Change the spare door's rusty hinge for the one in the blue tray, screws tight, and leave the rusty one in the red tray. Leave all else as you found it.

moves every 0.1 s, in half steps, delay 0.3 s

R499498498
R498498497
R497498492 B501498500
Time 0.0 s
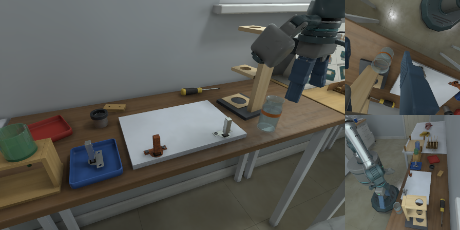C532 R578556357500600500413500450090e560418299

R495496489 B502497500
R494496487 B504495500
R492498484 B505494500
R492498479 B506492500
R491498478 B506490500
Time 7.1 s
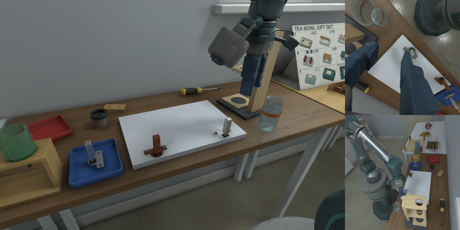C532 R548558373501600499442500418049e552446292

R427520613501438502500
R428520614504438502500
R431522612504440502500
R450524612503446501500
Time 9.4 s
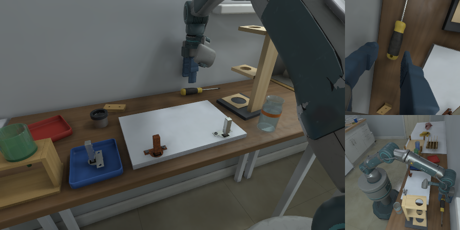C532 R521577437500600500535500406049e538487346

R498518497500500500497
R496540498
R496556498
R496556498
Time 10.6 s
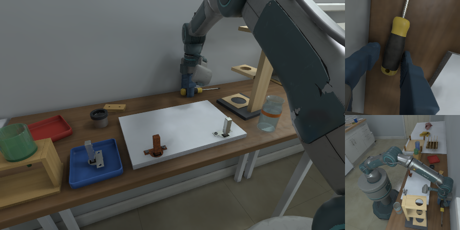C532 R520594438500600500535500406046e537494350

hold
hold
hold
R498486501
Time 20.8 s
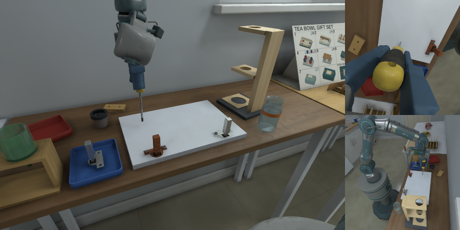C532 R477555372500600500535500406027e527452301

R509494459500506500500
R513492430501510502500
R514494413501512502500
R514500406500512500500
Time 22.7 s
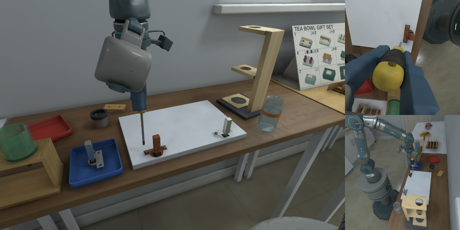C532 R481556345500600500513500401027e536445283

R496496505501626502500
R499496506501626502500
R499498506501626502500
R502498506501626502500
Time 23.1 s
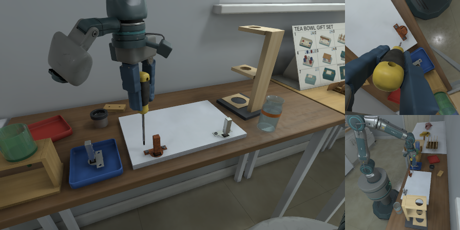C532 R480556346501600500440500420027e535445284

R503496505501626502500
R506496506501626502500
R507498503501626502500
R506498501502626499500
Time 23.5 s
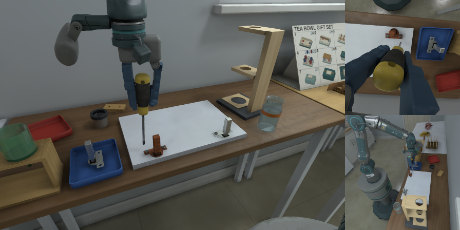C532 R480556348500600500400500506027e534446285

R506498498502628499500
R507496500500620500500
R506496501500578500500
R503496501
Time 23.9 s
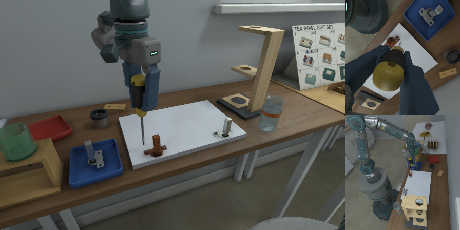C532 R481556349500600500433500574027e535446285

hold
R502498496500500500500
R503498498500502500500
R502498499
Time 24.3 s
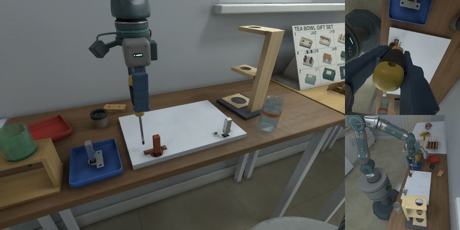C532 R481556349500600500472500596027e535446285

hold
hold
R506498491
R512498485
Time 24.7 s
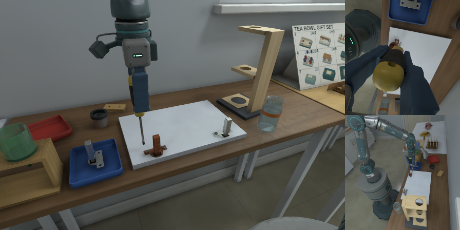C532 R481556349501600500473500596027e534446285

R514500481
R513502483
R510508489498502501500
R505510497
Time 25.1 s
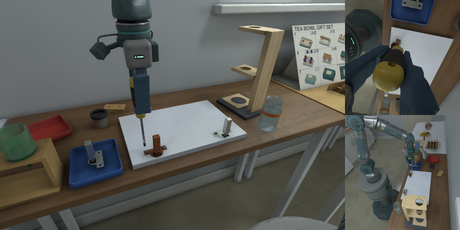C532 R482556347500600500473500596027e535445284

R503512501
R502514499500498500500
R501510497500488500500
R498508497502472499500
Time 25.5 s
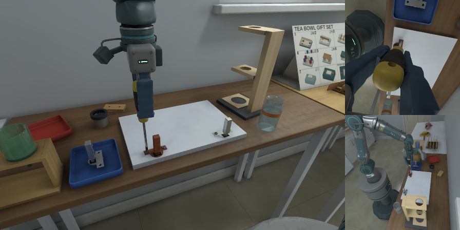C532 R484558346500600500474500597027e536445283

R496508498502440499500
R499506498501414502500
R499506498501432502500
R501506497
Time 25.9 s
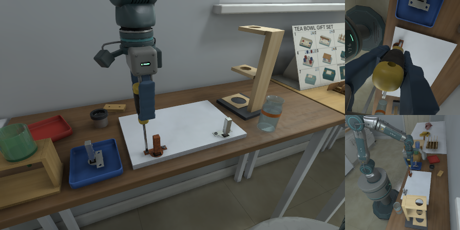C532 R483559345501600500462501592027e536445284

hold
hold
R499506498500450500500
R497506495500400500500
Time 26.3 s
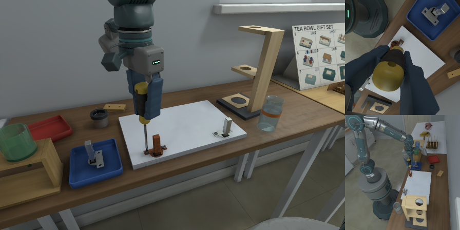C532 R483559345500600500431500572027e535445284

R497506492500372500500
R499506491501372502500
R501506490501372502500
R501506490500370500500
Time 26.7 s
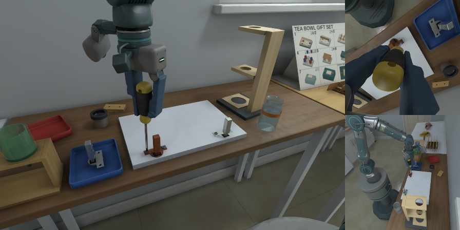C532 R482559345501600500404501527027e535445283

R504506491500370500500
R502506492499370498500
R505506492499372498500
R505506492499372498500
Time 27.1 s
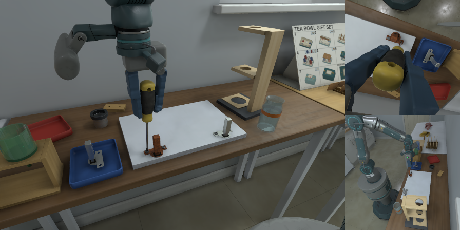C532 R482559343500600500419500442027e536445282

R508506495498372501500
R511506495498372501500
R508506495499372498500
R508506497501370497500
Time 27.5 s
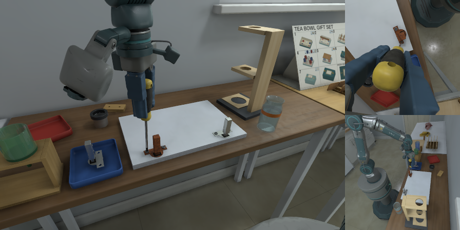C532 R483559342500600501493501400027e537445281

R509506499501370497500
R508506502499372498500
R507506500501372497500
R507504503501372497500
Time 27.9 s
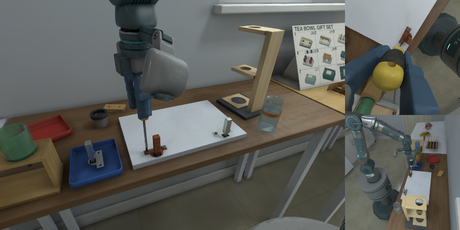C532 R485559342499600500573501432027e537444281

R505504504501370497500
R503504505501380497500
R504506502502420499500
R503506501502466499500
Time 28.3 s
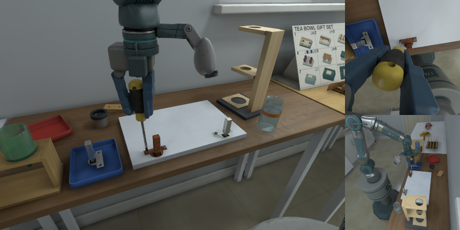C532 R485559343499600499599501514027e537444282

hold
hold
hold
R502494499
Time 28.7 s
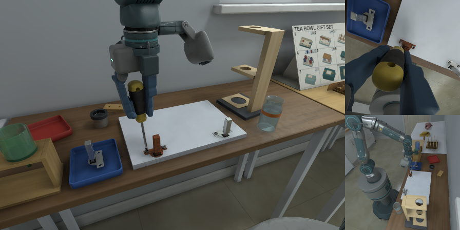C532 R485559344499600499588501547027e537445282

R501484497502508499500
R501482494502546499500
R500488493500588500500
R497496492500612500500
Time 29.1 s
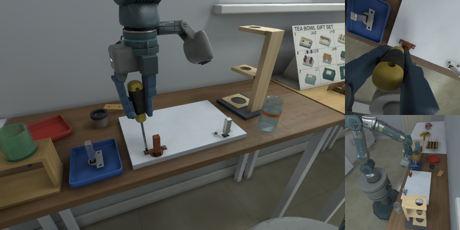C532 R485558344500600500589500546027e537445282

R498498494498616501500
R498498494498616501500
R498496497498616501500
R494496494500618500500
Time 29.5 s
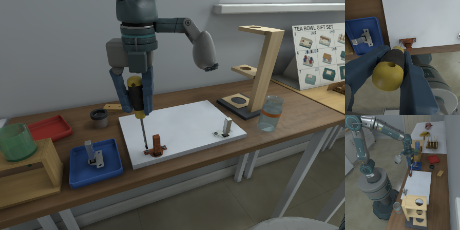C532 R485557343500600500598500479027e538444280

R493498497500618500500
R495498496501618502500
R497498499499616503500
R498498501499618503500
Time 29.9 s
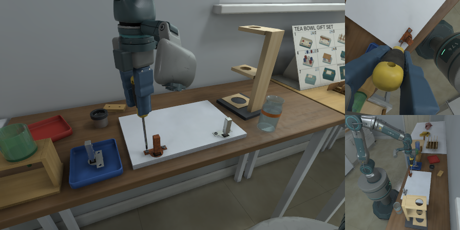C532 R484557342501600500560500420027e538444281

R498498504499618503500
R495498503500618500500
R498498504500618500500
R498498504500618500500
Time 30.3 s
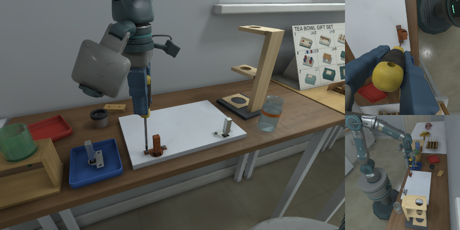C532 R483557343500600500472499404027e537444281

R500496504501618502500
R503496505501618502500
R505498504501618502500
R507498503501616502500
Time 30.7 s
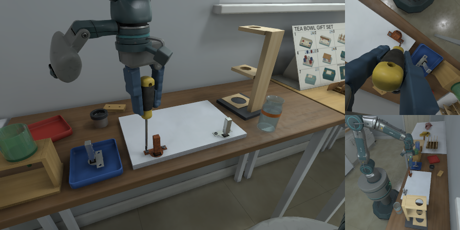C532 R482557344500600499411500455027e536445282

R504498502502616499500
R504496502502618499500
R506498501500618500500
R507498500500618500500
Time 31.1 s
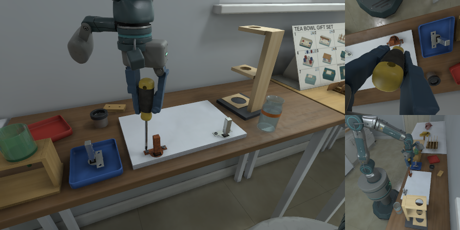C532 R483557345499600500406499534027e537445282

R507498500500610500500
R507500500500572500500
R504504500500530500500
R503510498
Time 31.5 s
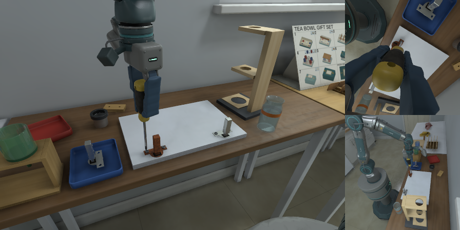C532 R484557345500600500460500592027e537445282

R501514497
R499510498500490500500
R498506501500472500500
R497506499500434500500
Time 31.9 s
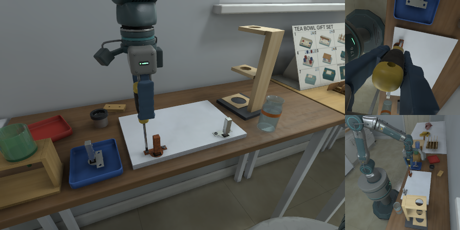C532 R484559345500600500473500596027e536445283

R496506498501398502500
R495506496501378502500
R497506495501372502500
R494506494500372500500
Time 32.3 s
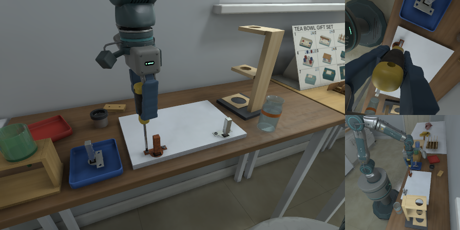C532 R483559345500600500437501578027e536445283

R496506493500372500500
R497506492500372500500
R502506492499372503500
R500506493498372501500
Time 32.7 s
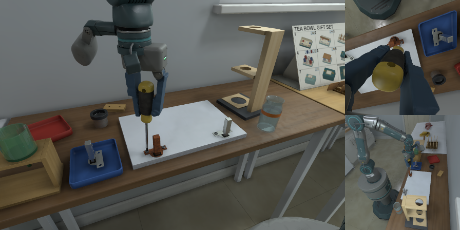C532 R482559344501600500400501501027e535445283

R503506493498372501500
R502506492499372498500
R504506491500372500500
R506506491500372500500
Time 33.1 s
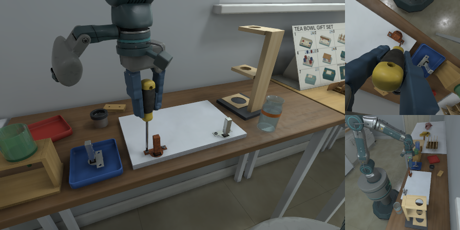C532 R482559343501600500427501431027e536445282

R507504496497372499500
R508504497497372499500
R508504497499372498500
R511504498500372500500
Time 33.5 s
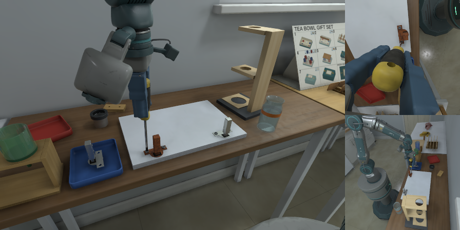C532 R483559342500600501518501402027e537445281

R507504500499372498500
R507504500501372497500
R505504504501372497500
R507504503502372499500
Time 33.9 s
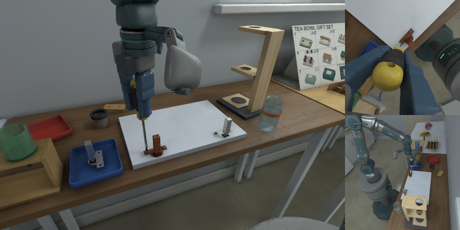C532 R484559342499600500581501442027e537444281

R505504504502380499500
R502504503502422499500
R503504501502466499500
hold
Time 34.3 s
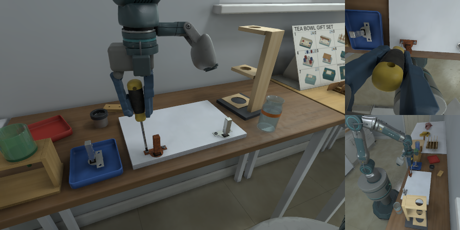C532 R485559343499600499594501535027e537445282

hold
hold
R502494499
R501484497502508499500
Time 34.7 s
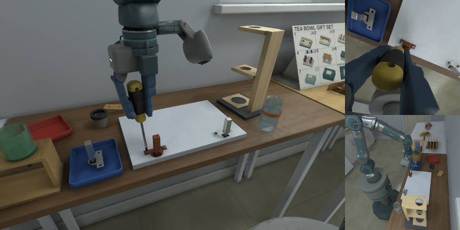C532 R485559344500600499588501548027e537445282

R500482496502546499500
R498488494500588500500
R500496496498612501500
R500496496498618501500
R496496493500618500500
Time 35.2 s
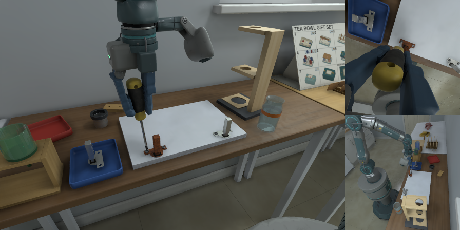C532 R485557343500600500596500530027e538444280

R494498494500618500500
R496498498498616501500
R499498498499616503500
R497498499499618503500
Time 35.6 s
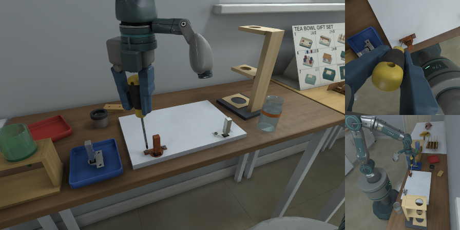C532 R484557343500600500592500460027e538444280

R494498499500618500500
R494498502500618500500
R495498503500618500500
R499498503501618502500
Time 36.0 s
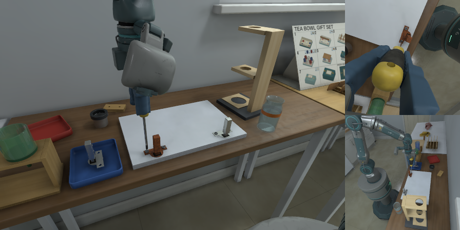C532 R483557342500600500523500403027e537444281

R500498504501618502500
R502496503501618502500
R502496503501618502500
R503496505501618502500
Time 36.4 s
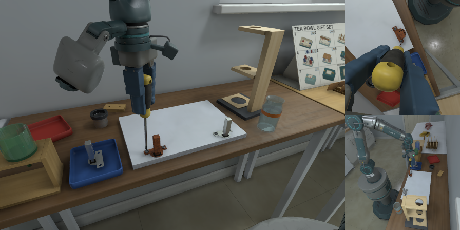C532 R482557343500600500445500417027e536445282

R505498504501618502500
R507498503501618502500
R507498503500616500500
R506498501500616500500
